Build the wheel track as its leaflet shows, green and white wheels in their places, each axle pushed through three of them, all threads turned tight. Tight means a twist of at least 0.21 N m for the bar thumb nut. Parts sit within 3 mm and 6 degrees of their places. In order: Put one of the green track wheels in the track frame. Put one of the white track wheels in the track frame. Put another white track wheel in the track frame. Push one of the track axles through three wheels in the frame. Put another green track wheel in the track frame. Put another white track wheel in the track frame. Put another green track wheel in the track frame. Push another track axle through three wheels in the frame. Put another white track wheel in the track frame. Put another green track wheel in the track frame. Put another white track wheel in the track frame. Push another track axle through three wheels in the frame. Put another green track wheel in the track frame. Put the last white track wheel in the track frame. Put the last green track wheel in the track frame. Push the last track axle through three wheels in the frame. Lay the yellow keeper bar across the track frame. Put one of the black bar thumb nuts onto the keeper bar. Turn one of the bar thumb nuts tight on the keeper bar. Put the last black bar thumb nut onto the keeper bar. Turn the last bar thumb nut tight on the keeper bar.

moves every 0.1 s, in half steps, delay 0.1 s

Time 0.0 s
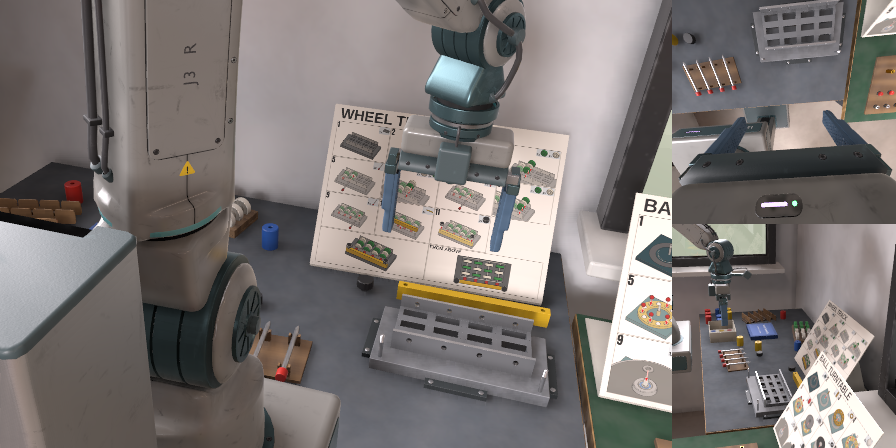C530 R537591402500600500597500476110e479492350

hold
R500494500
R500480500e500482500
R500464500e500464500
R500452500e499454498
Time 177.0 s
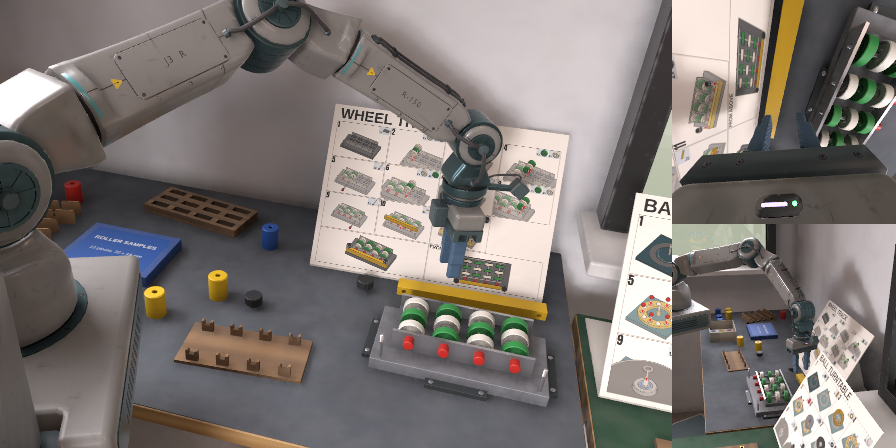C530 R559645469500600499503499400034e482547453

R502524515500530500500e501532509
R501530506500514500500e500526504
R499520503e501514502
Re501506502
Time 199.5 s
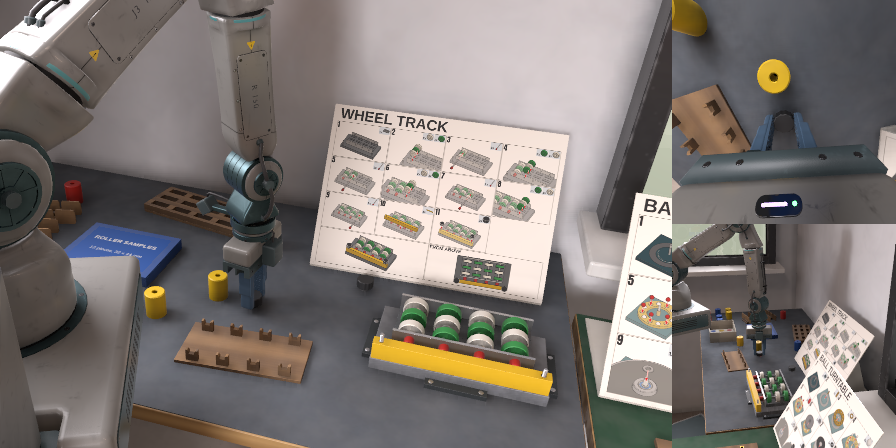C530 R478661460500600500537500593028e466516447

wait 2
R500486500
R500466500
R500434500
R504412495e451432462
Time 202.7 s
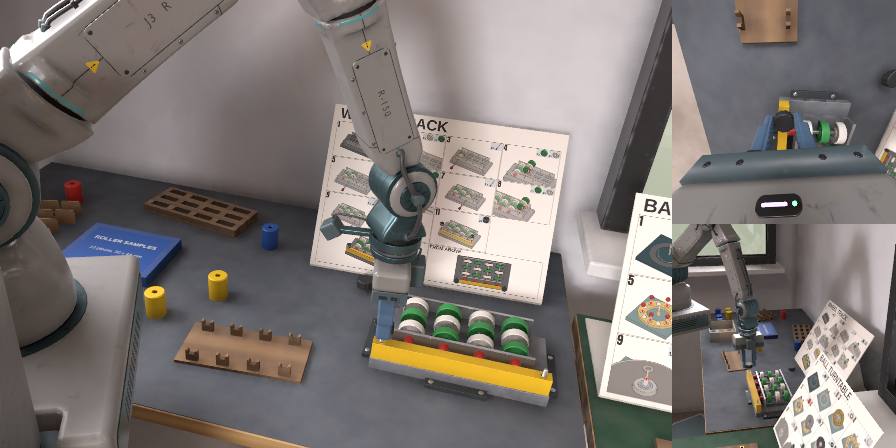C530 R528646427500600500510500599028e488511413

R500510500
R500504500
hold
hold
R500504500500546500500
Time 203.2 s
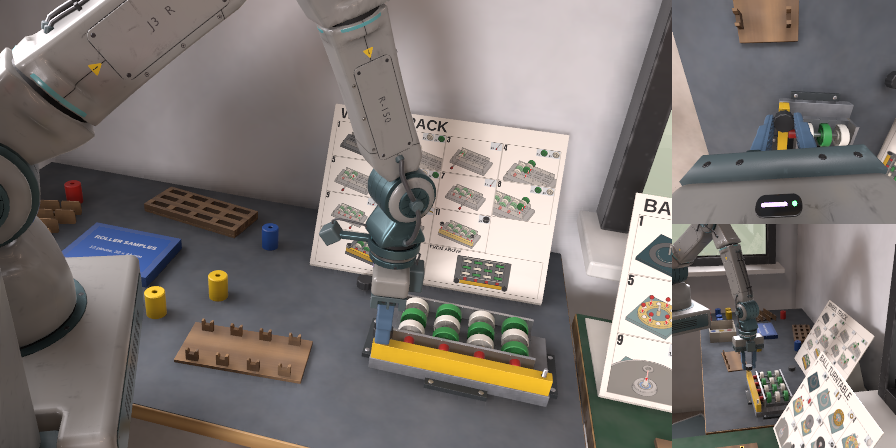C530 R528648427500600500510500599028e489512413

R500504500500592500500
R500504500500614500500
R500504500500616500500
R500504500500614500500
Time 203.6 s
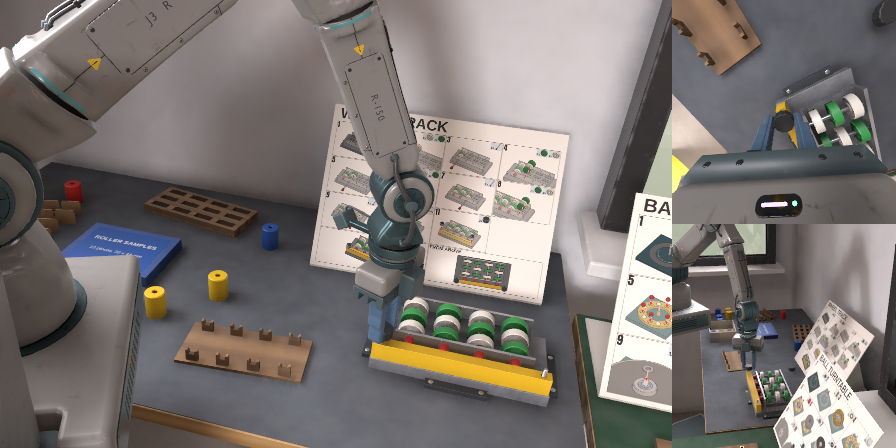C530 R528648427500600500567500574028e487512418

R500504500501614502500
R500504500501616502500
R499504498500616500500e481514545
R499504498500614500500
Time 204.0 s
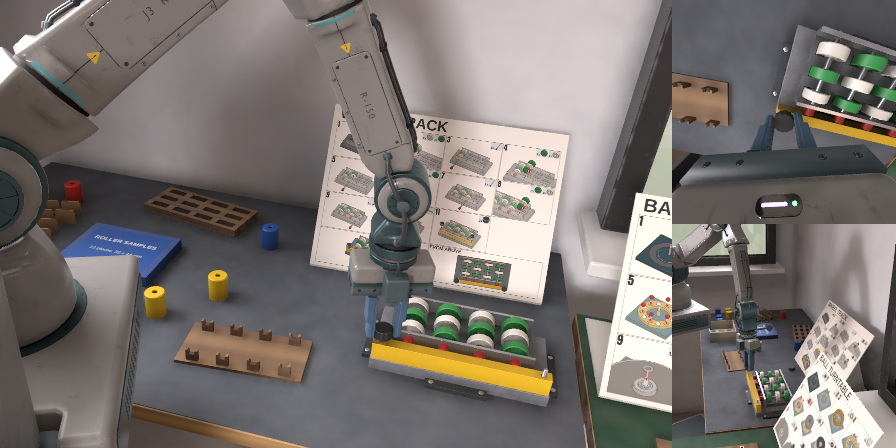C530 R528648428500600500600500500028e484513425

R499504498500614500500
R499504498500616500500
R499504498500616500500
R497504499500616500500e480524548
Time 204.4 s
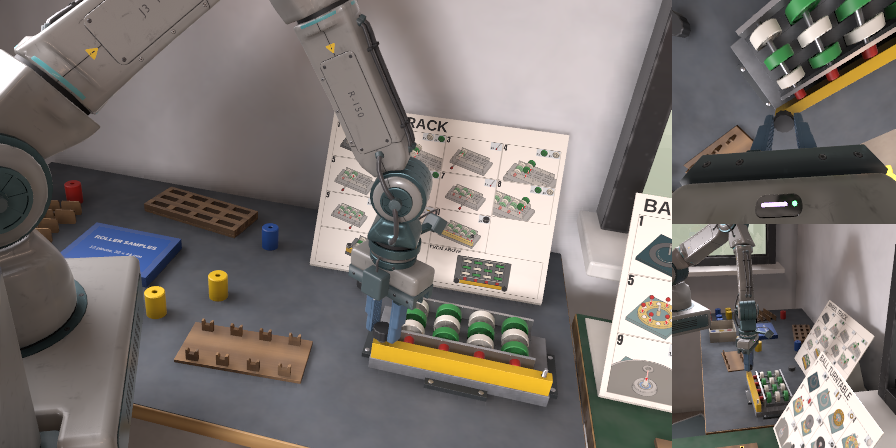C530 R529648427500600500568500426028e480516434

R497504499501614502500
R497504499501614502500
R497504499500616500500
R497504499500616500500
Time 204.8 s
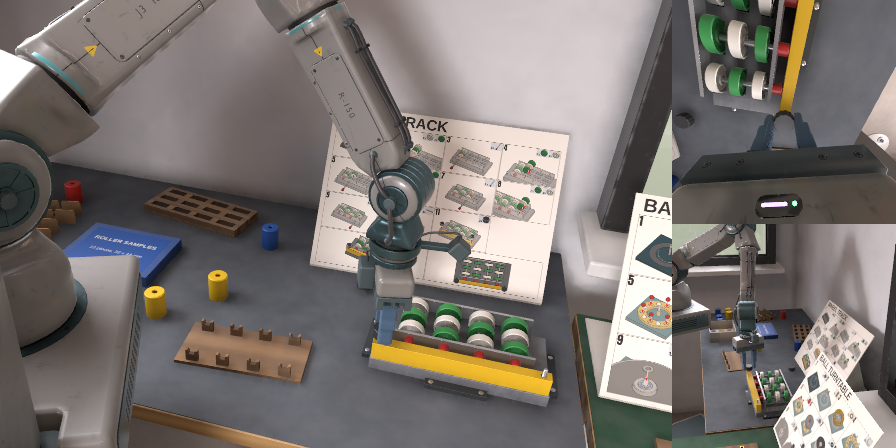C530 R529648427500600500491500400028e476521443

R497504499501614502500e483530537
R497504499500614500500
R498504501500616500500
R498504501502616499500
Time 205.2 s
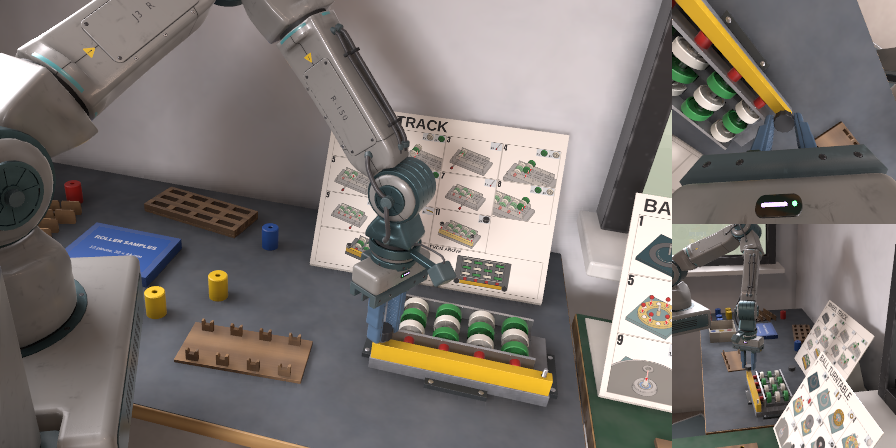C530 R529648427500600500420500439028e471526451

R498504501502616499500
R498504501500614500500e486530527
R498504501500614500500
R498504501500616500500
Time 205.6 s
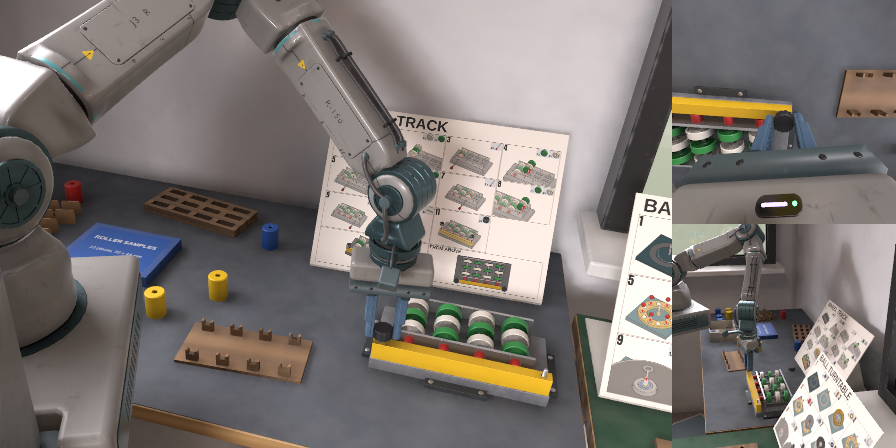C530 R528648427500600500402500518028e469532456

R498504501500608500510e488526519
R498504501500568500500
R500504500500528500500
hold
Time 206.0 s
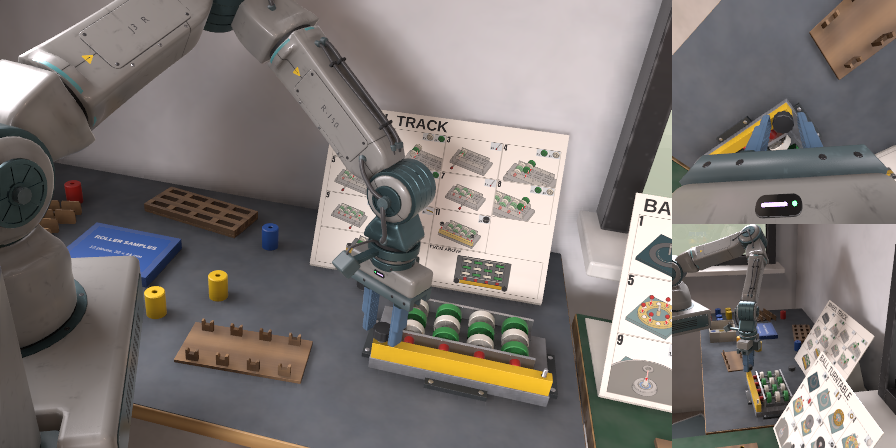C530 R528649428500600500430500571038e466536460

R500498500500492500500
R500498500500452500500
R500500500502412499500e509484488
R500500500502392499500
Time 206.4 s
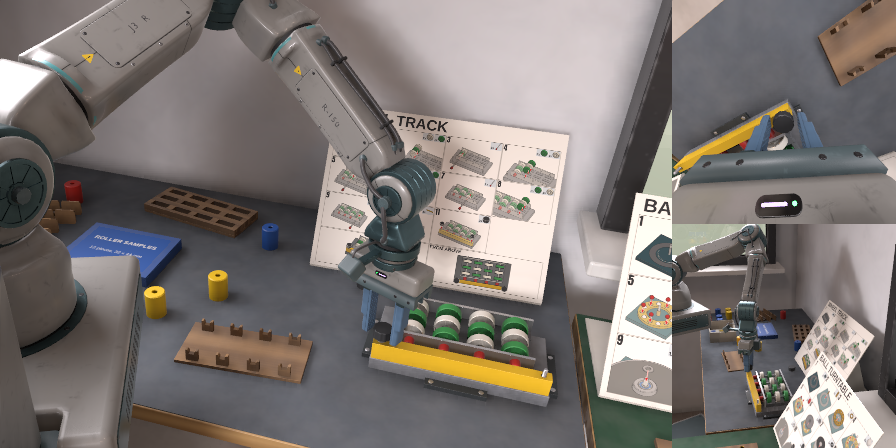C530 R528648427500600500416500554038e467535459

R500500500500388500500
R500500500500386500500
R500500500500386500500
R500498500500386500500e511476477
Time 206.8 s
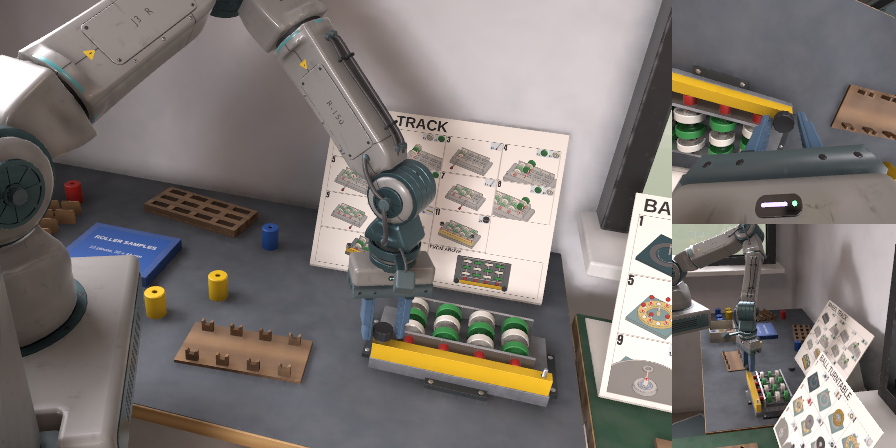C530 R528649427500600500403500475038e470531455

R500498500500386500500
R500500500500386500500
R500500500500388500500
R500500500500388500500
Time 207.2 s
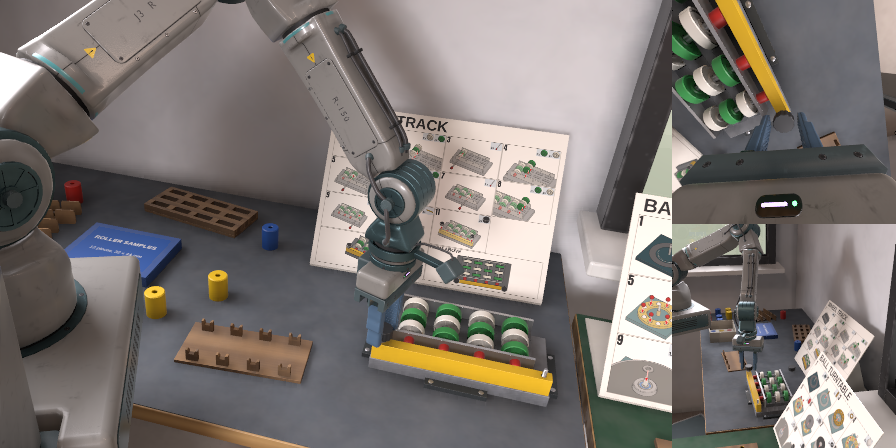C530 R528649427500600500453500412038e473525449

R500498500499386498500e516478469
R500500500500386500500
R500500500500388500500
R500500500500388500500
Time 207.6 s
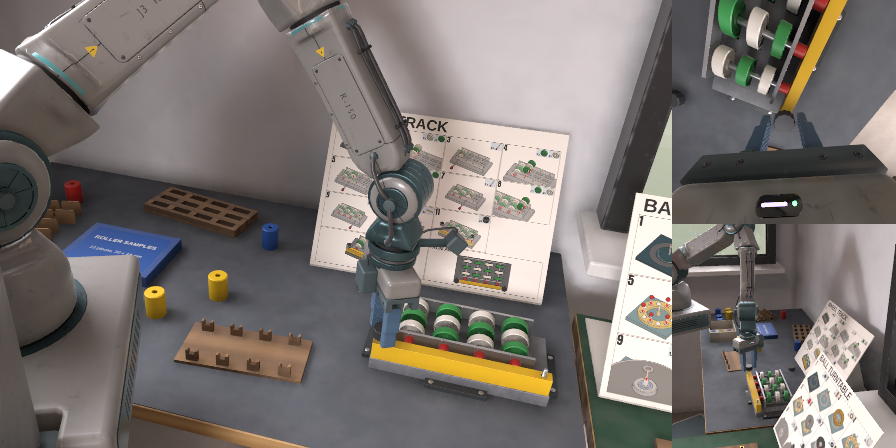C530 R528649428500600500534500406038e477520442

R500498500500386500500
R500500500500386500500e516484462
R500500500500388500500
R499500498500388500500
